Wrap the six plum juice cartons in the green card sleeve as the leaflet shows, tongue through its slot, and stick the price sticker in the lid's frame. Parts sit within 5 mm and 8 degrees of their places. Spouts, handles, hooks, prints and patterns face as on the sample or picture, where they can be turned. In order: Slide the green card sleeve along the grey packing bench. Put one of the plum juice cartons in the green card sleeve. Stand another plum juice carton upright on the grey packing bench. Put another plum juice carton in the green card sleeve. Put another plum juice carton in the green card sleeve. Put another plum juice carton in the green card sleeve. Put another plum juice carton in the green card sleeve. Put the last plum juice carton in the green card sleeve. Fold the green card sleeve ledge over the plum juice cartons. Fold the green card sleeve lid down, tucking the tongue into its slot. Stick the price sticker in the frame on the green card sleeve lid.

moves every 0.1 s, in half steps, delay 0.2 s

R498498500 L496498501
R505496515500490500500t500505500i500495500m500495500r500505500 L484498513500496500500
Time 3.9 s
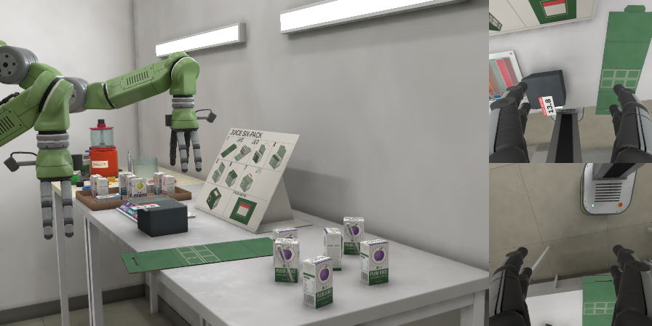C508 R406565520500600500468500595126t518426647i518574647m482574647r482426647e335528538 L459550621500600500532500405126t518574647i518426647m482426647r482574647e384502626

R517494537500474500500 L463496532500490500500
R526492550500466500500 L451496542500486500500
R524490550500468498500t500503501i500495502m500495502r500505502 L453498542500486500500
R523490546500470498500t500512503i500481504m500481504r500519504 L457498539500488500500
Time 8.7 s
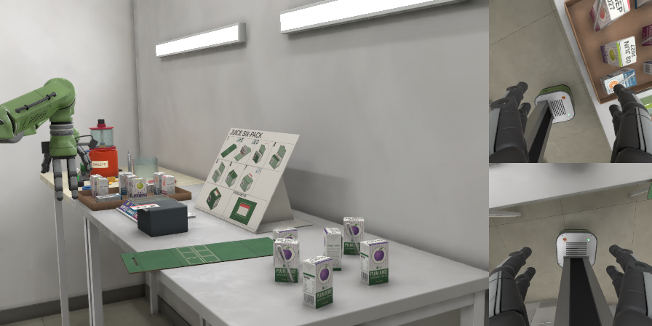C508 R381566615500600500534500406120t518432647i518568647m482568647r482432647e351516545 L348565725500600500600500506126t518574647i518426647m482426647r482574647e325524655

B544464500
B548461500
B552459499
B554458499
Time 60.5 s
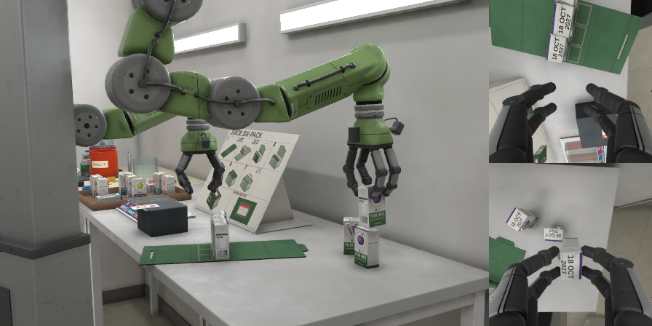C508 R564553536504600500553498415032t519476647i518523646m482523647r482478646e491507508 L468563609501600499405501469045t518531647i518469647m482469647r482530646e405519568

R433494596499474496500 L425506596502466502500
R429496599499474494500 L426514594500468502500
R427498598499472494500 L437516577500472500500
R424498594499472496500 L452512558502478500500
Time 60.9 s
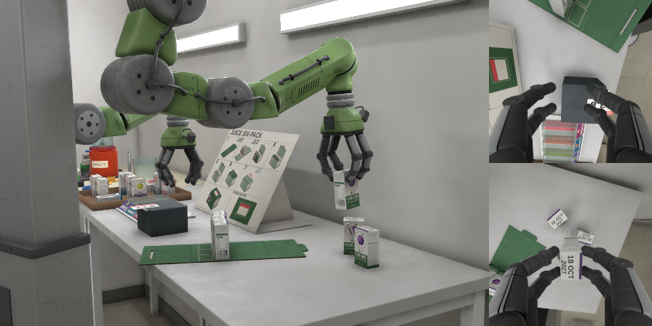C508 R553549556508600499568494427032t519476647i518523646m482523647r482478646e488507513 L453562629501600499415500447045t518531647i518469647m482469647r482530646e402519573

R419498587499474496500 L473506532502488502500
R413500578499474496500
R406500571499472496500
R401498566499472494500
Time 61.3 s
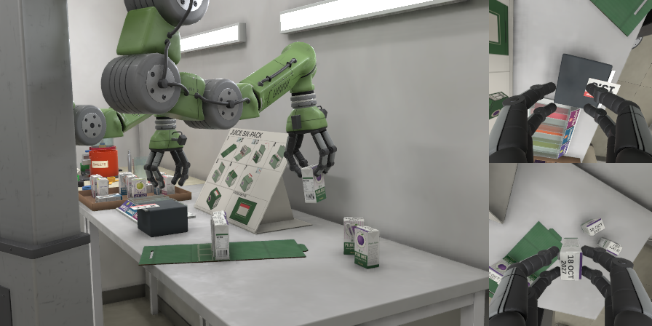C508 R537549576512599499581490442032t519476647i518523646m482523647r482478646e483508518 L445565640500600499423500436045t518531647i518469647m482469647r482530646e401520579

R396498561499474494500
R393498555497474496500
R393500549497474496500
R394500543497472496500
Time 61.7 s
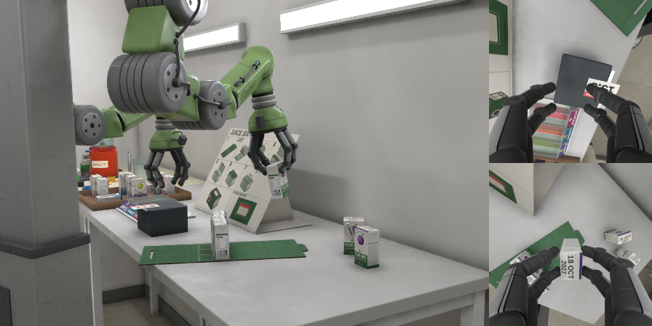C508 R518549588516599500589486457032t519476647i518523646m482523647r482478646e476509521 L445565640500600500423500436045t518531647i518469647m482469647r482530646e401520578

R396502522497472494500
R400502499497474494500
R405506471495474497500
R409508450495474497500
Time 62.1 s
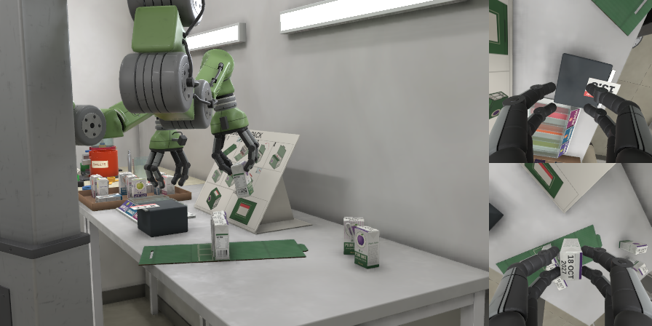C508 R493550597521598501596480479032t519476647i518523646m482523647r482478646e470508523 L445565640500600500423500436045t518531647i518469647m482469647r482530646e401520578

R413510431495474495500
R417512420495474495500
R431510428493478497500
R449508445495486497500
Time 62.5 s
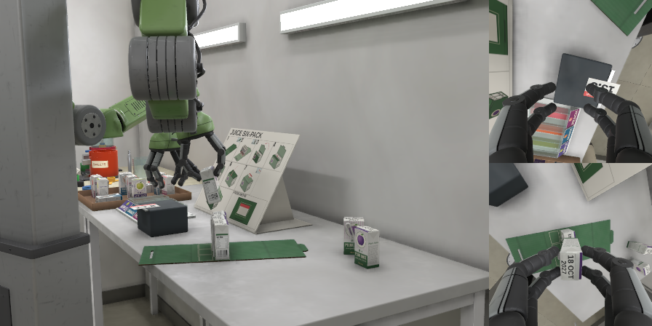C508 R474552586525597502597475498032t519476647i518523646m482523647r482478646e465509512 L445565640500600500423500436045t518531647i518469647m482469647r482530646e401520578

R474504470496492499500
R492502489
hold
Re499526504
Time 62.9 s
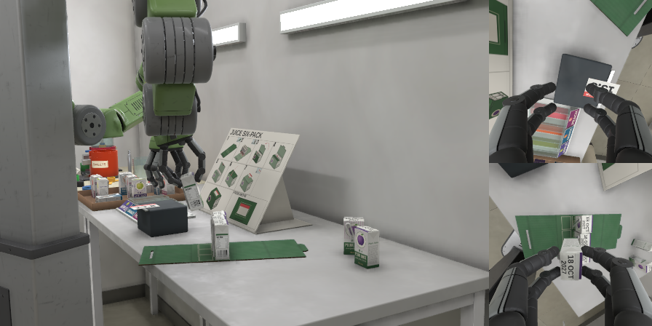C508 R465553577526596502596474509032t519476647i518523646m482523647r482478646e465509502 L445565640500600500423500436045t518531647i518469647m482469647r482530646e402520579

hold
hold
hold
hold
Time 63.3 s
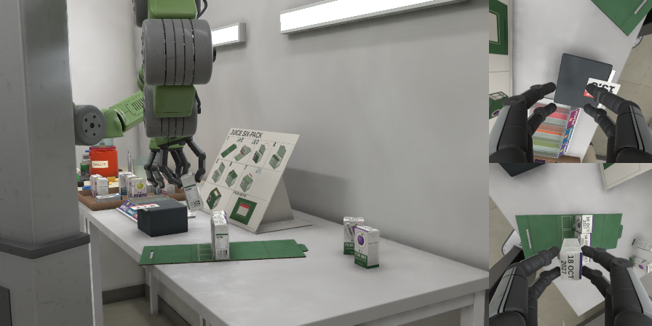C508 R465553577526597502596474509032t519476647i518523646m482523647r482478646e465510502 L445565640500600500423500436045t518531647i518469647m482469647r482530646e401520579

Re498520502
R500500498i500492498 L502498498
hold
hold
Re500520502
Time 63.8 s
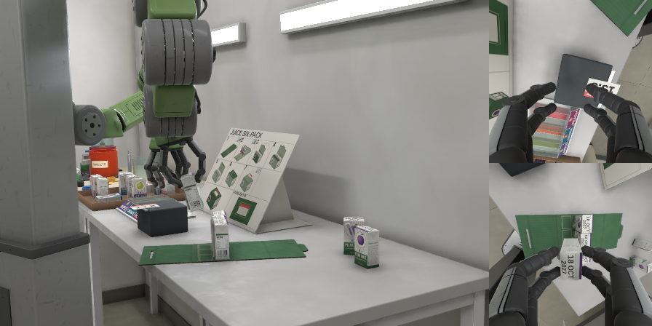C508 R465553577526597502596474509032t519476647i518523646m482523647r482478646e465510502 L445565640500600500423500436045t518531647i518469647m482469647r482530646e402520579

hold
R500508500
R500526500500498500500
R500546500
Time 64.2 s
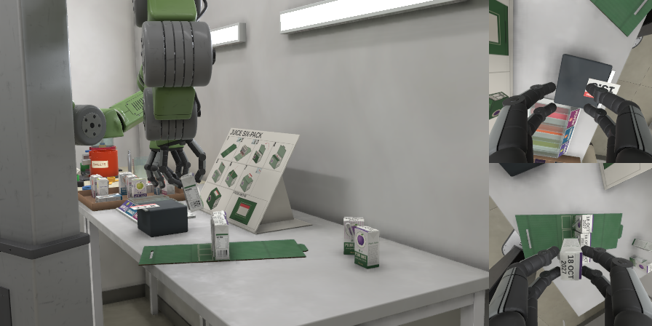C508 R465554577526597502596474509032t519476647i518523646m482523647r482478646e465512503 L445565640500600500423500436045t518531647i518469647m482469647r482530646e402520579

R502562500502498500500
R504570499502498500500
R506572499
R506560499
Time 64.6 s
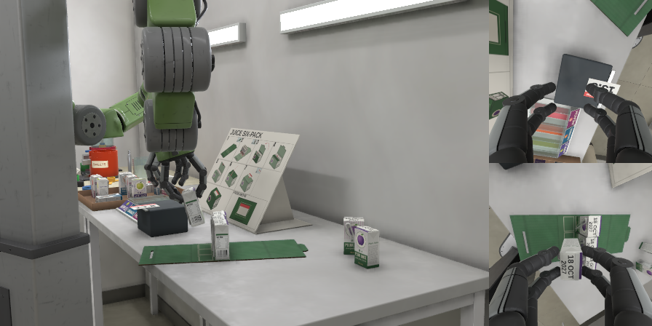C508 R466565577526597502596474510032t519476647i518523646m482523647r482478646e465517502 L445565640500600500423500436045t518531647i518469647m482469647r482530646e402520579

R510542498
R512526498
R510520498
R506514499
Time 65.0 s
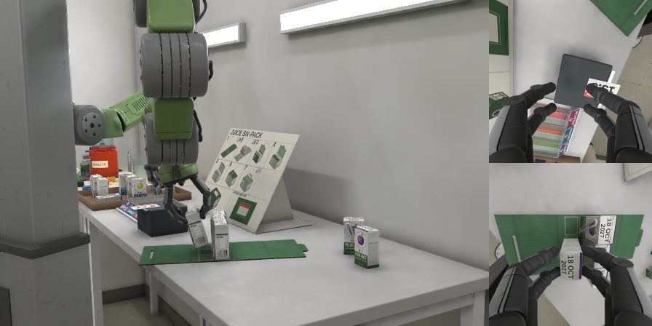C508 R467576578526597502596474510032t519476647i518523646m482523647r482478646e465523501 L445565640500600500423500436045t518531647i518469647m482469647r482530646e402520579

R502508498
R500504498t500503499i500496499m500496499r500503499
Rt501500500i500499500m500499500r500501500e499508504
Rt500499500i500501500m500501500r500499500
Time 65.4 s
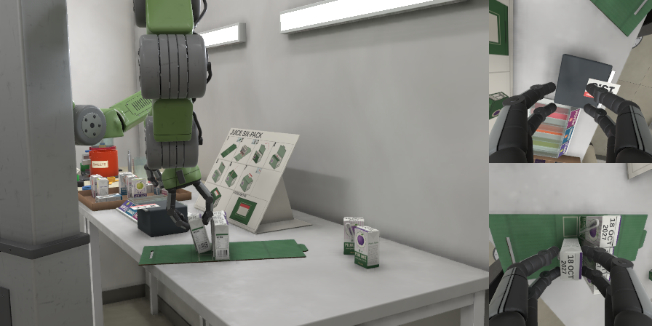C508 R469579578526597503596474510032t519476647i518524646m482523647r482478646e466524500 L445565640500600500423500436045t518531647i518469647m482469647r482530646e402520579

Rt500498500i500502500m500502500r500498500
Ri500502500m500502500r500498500
Rt500497500i500503500m500503500r500497500
Rt500497500i500503500m500504500r500496500
Rr500496500
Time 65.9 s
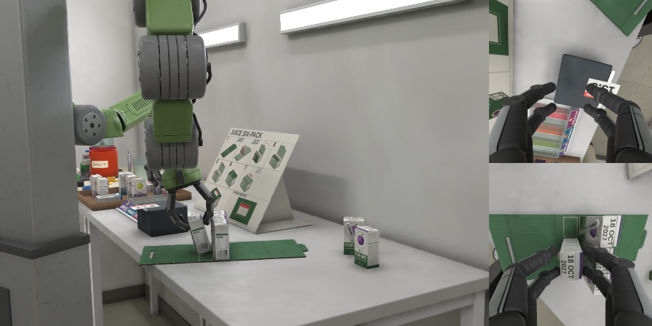C508 R469579578526597503596474510037t519473647i518526647m482525647r482476647e465525500 L445565640500600500423500436045t518531647i518469647m482469647r482530646e402520579

Rt500499500
hold
hold
hold
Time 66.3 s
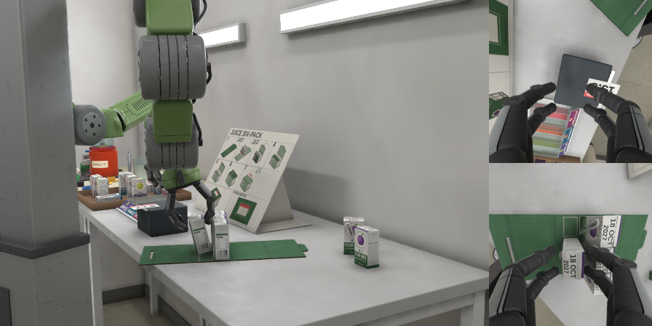C508 R469579578526597503596474510042t519470647i518529647m482529647r482472647e465525500 L445565640500600500423500436045t518531647i518469647m482469647r482530646e402520579

R500496498
R500490498
R504486499
R508486498
R512488498
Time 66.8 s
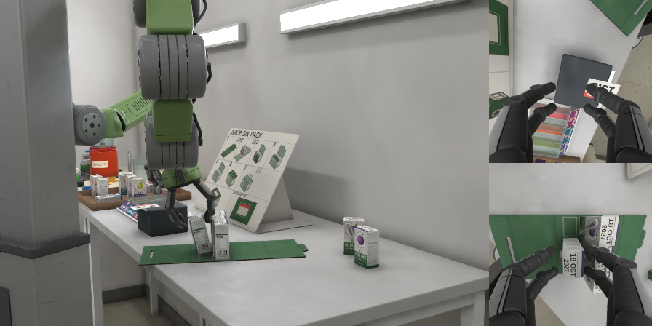C508 R469578578526597503596474510042t519470647i518529647m482529647r482472647e465525500 L445565640500600500423500436045t518531647i518469647m482469647r482530646e402520579

R516488499
R518492501
R516496501
R510494500
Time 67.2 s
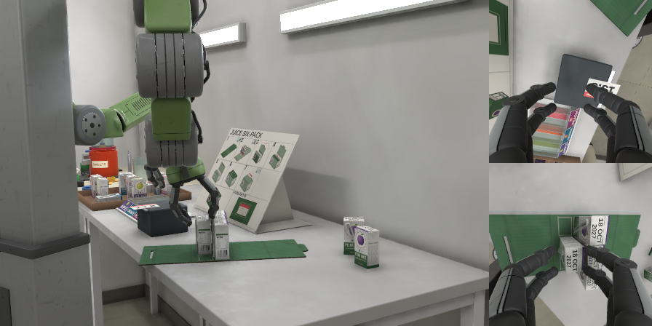C508 R471576578526597503596474510042t519470647i518529647m482529647r482472647e466524500 L445565640500600500423500436045t518531647i518469647m482469647r482530646e402520579

R506486499
R502466498
R505452503500504500500t500498500i500502500m500503500r500497500
R532462527505524503500t500496500i500504500m500504500r500496500
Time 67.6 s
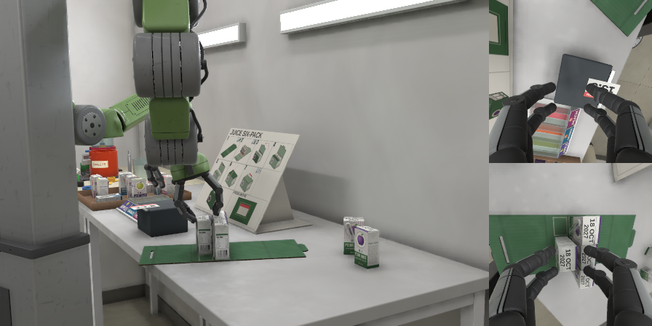C508 R474574578526597503596474510042t519470647i518529647m482529647r482472647e466523500 L445565640500600500423500436045t518531647i518469647m482469647r482530646e402520579

R562482547510546508500i500504500r500496500
R590494542512560510500
R608498522512566510500
R616500502514566510500
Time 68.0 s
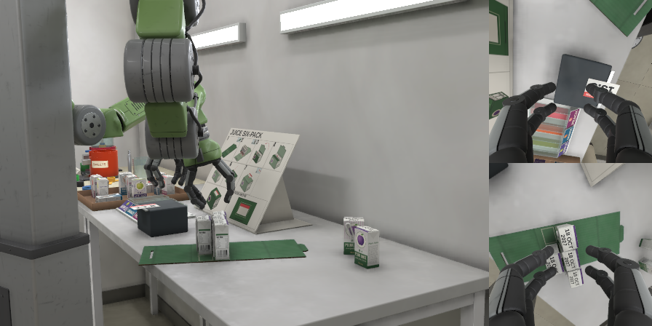C508 R480567583523597502597477493048t519467647i518531647m482532647r482468647e466521507 L445564639500600500423500436045t518531647i518469647m482469647r482530646e402520579

R620500489514566508500
R618500479509568506500
R619502475507568507500
R619502471507568507500 L500500498
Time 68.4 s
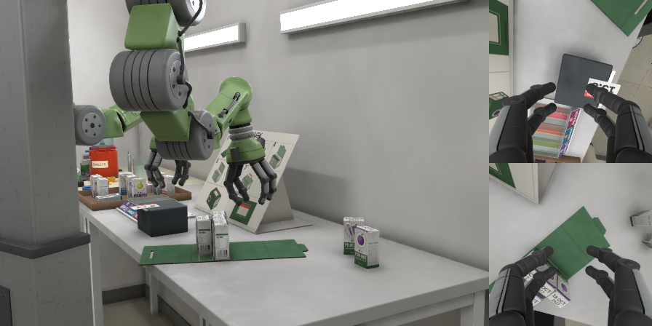C508 R504567586516599501584487447050t519467647i518532647m482532647r482467647e471522513 L445565640500600500423500436045t518531647i518469647m482469647r482530646e401520578

R616502467505568507500
R615500464503568507500
R615500462503568507500
R615500462505568507500
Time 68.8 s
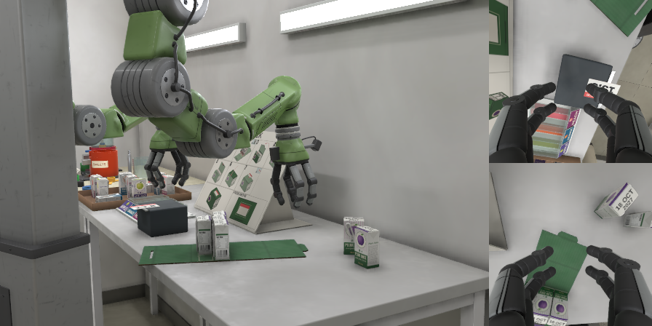C508 R529568580509600499548495412050t519467647i518532647m482532647r482467647e480522519 L445565640500600500423500436045t518531647i518469647m482469647r482530646e402520578

R611500462505566505500
R594500468503554506500
R569500477503540504500
R536498487502522500500
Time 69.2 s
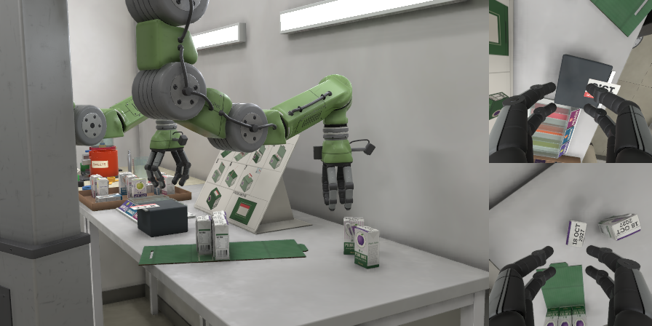C508 R556568572502600499495499400050t519467647i518532647m482532647r482467647e495520523 L445565639500600500423500436045t518531647i518469647m482469647r482530646e401520578

R509498494500508498500
hold
hold
hold
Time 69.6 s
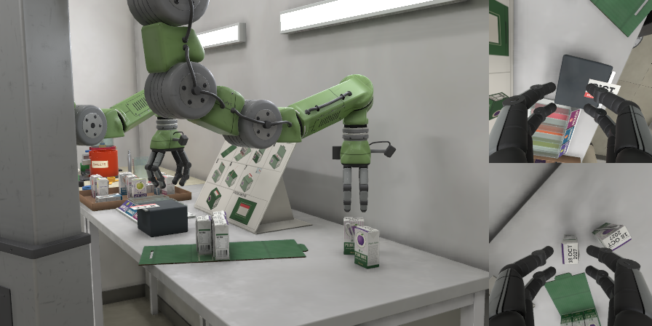C508 R564569569500600500481500402050t519467647i518532647m482532647r482467647e502518524 L445565639500600500423500436045t518531647i518469647m482469647r482530646e401520578

hold
R498518500t500503499i500496499m500496499r500503499
R496536501502498502500t500506499i500493499m500492499r500507499
R496540501t500501500i500499500m500498500r500501500
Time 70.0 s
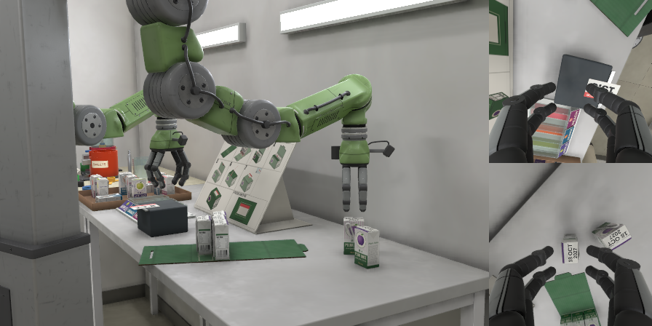C508 R563569570501600500481500402050t519467647i518532647m482532647r482467647e501518525 L445565639500600500423500436045t518531647i518469647m482469647r482530646e401520578

R498534498t500504499i500495499m500494499r500505499
R498532498t500502500i500499500m500500501r500501500
R498528498i500496500m500496500r500503500
R498516498t500504499i500494499m500493498r500506499
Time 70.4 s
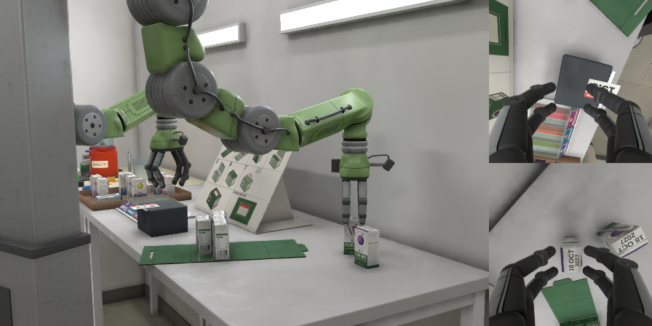C508 R563577570499600500482500402041t519471646i518528646m482527646r482472646e501521524 L445565639500600500423500436045t518531647i518469647m482469647r482530646e401520578

R498504498t500500501i500501501m500501500r500500501
hold
Rt500501501i500499501m500501501r500498501
Rt500505500i500495500m500500501
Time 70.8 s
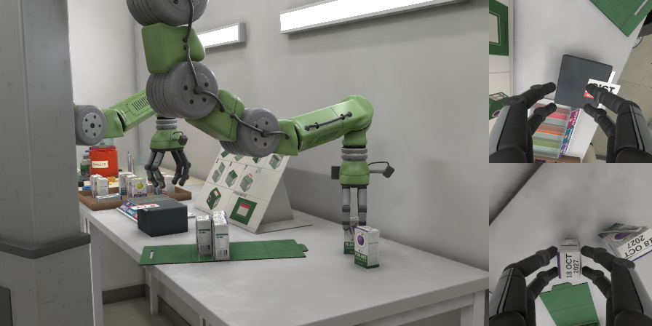C508 R563580570500600500482500402035t519473646i518525646m482526646r482474646e501522524 L445565639500600500423500436045t518531647i518469647m482469647r482530646e401520578

Rt500506500m500499500
Rt500506500i500495500
Rt500502499i500497499m500496499r500503499
Rt500505498i500492497m500491498r500508498
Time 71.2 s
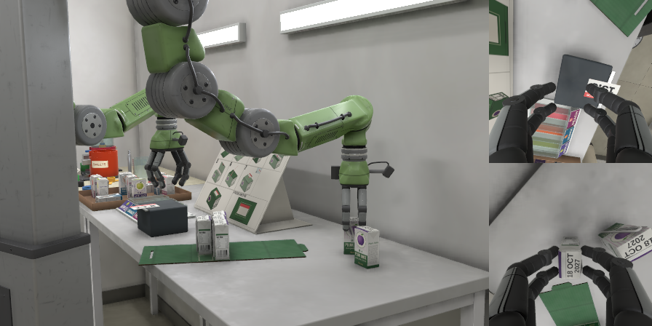C508 R563580570500600500482500402031t519477647i518523647m482526647r482472647e501522524 L445565639500600500423500436045t518531647i518469647m482469647r482530646e401520578

Ri500491497r500508498
Rt500507498m500492498r500507499
Rm500493498
hold
hold
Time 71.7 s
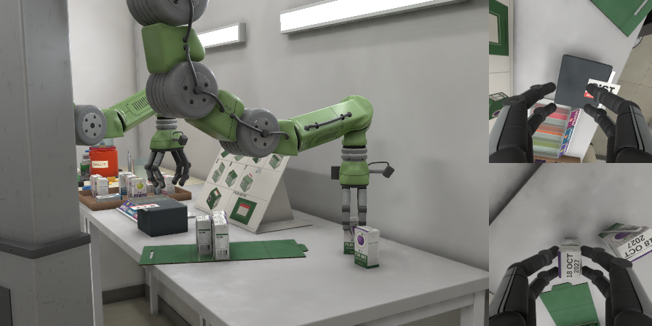C508 R563581570500600500482500402029t519477647i518522646m482524647r482475646e501522524 L445565639500600500423500436045t518531647i518469647m482469647r482530646e401520578

hold
R498488498
R498472498500502498500
R498438500500508498500
R496408501500514498500
